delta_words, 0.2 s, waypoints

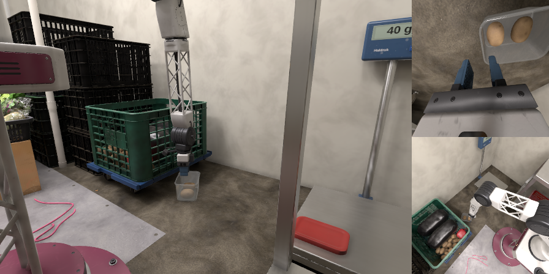R -109 467 1046, 0 100 0, 6 0 100, 34. Camera 643, 0 27 96, 100 1 0

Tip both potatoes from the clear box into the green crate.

R down 33 away 9
